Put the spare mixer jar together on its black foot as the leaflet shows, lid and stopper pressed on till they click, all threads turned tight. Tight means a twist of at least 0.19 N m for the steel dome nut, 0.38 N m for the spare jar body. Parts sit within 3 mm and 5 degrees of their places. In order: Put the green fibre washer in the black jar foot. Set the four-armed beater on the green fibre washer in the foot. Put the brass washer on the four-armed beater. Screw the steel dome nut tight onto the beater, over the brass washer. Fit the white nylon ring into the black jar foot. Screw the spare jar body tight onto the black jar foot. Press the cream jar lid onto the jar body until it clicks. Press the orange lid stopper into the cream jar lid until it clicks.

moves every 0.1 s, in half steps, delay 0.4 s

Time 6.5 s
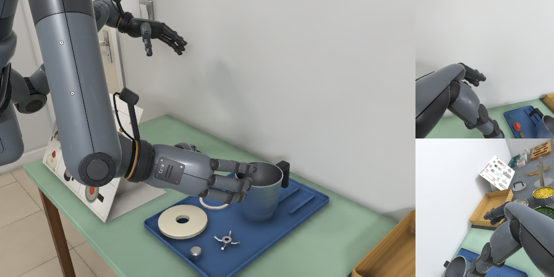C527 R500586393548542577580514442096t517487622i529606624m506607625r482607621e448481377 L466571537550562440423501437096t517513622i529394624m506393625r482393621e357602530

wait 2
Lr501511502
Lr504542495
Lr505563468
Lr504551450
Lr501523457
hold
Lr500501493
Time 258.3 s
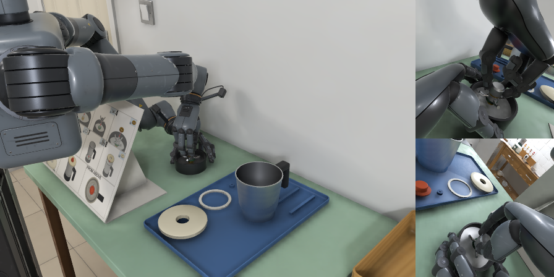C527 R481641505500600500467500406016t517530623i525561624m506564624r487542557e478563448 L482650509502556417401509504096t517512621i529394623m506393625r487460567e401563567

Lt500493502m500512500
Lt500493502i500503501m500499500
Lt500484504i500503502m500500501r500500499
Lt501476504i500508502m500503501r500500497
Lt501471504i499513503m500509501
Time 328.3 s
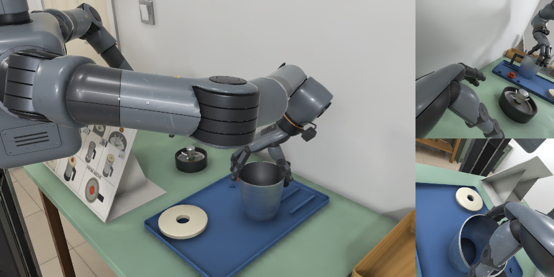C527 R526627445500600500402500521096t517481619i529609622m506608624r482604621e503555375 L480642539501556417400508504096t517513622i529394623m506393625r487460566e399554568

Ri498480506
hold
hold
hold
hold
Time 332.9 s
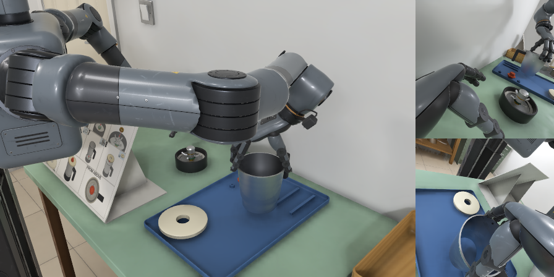C527 R526621446500600500402500521096t516484620i529610622m506608624r482602622e503552374 L480642539501556417400508504096t517513622i529394623m506393625r487460566e399554568

R427484574500470500500e510498561
R424482579500468500500
R422482581500466500500
R422480581502468500500t500514502i498477506r500498500
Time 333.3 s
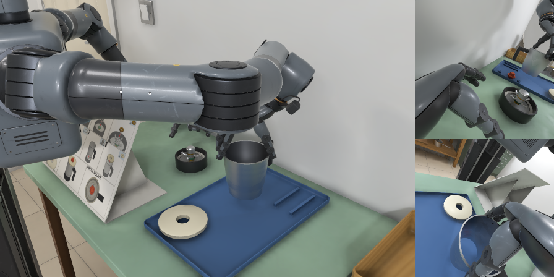C527 R516616455500600500401500511096t517484620i529610622m506608624r482602622e504550378 L480643539501556417400508504096t517513622i529394623m506393625r487460566e399554568

R422480581502470500500e494496588
R424478581500472500500e487488593
R424476581500474500500e479494598
R424478581502478500500e473496592
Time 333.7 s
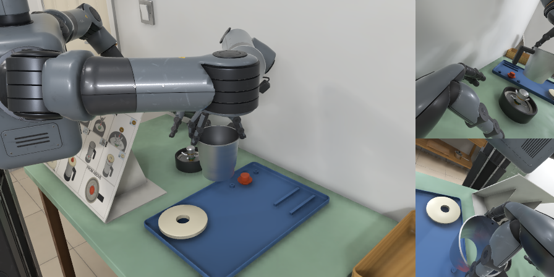C527 R499613473500600500401500486096t517484620i529610622m506608624r482602622e506551393 L480642539501556417400508504096t517513622i529394623m506393625r487460566e399555568

R431482576502486500500r500497501e470496582
R437488568502494500500e467498573
R448496557502498500500e470500559 Le500498500
R460508542e473502548
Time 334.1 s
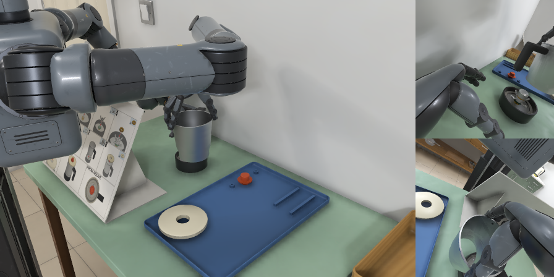C527 R484609488500600499405500468096t517484620i529609622m506607624r483601622e503550414 L480642539501556417400508504096t517513622i529394623m506393625r487460566e399554568

R475518528e483510527
R487518515i498477506r500499500
R494514503
Ri498478505m500491501
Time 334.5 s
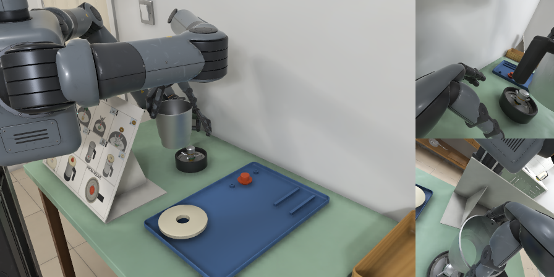C527 R469607505500600500408500461096t517484620i529608623m506607624r483601622e496549430 L480643539501556417400508504096t517513622i529394623m506393625r487460566e400554568

hold
hold
hold
hold
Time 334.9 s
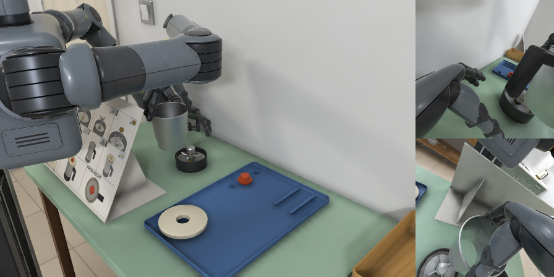C527 R467610508500600500408500461096t517483619i529608623m506606625r483601622e493551435 L480642539501555417400508504096t517513622i529394623m506393625r487460566e399554568

hold
hold
hold
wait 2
Rt501516504i499481505m500494500
